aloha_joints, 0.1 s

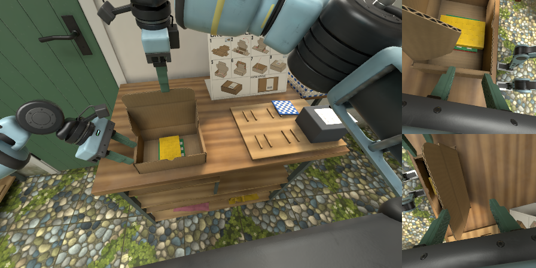R joints 133 3 -80 64 91 -100 -29, 582 14 258, 12 2 -99, 99 1 12, 70. L joints 94 50 -66 105 99 -70 -48, 497 150 74, -2 -59 -80, -100 7 -3, 48. Torso joints 357. Base. Head -10 50. Camera 203 -14 473, 63 -11 -77, -18 -98 0
[1.637, 0.881, -1.159, 1.836, 1.735, -1.213, -0.832, 0.43, 2.315, 0.052, -1.401, 1.113, 1.588, -1.749, -0.506, 0.63, 0.357, 0.000, 0.000, 0.000, -0.179, 0.881]

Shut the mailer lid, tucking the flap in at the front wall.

[1.633, 0.862, -1.176, 1.803, 1.734, -1.232, -0.834, 0.43, 2.278, 0.063, -1.431, 1.141, 1.594, -1.721, -0.482, 0.63, 0.356, 0.000, 0.000, 0.000, -0.177, 0.878]
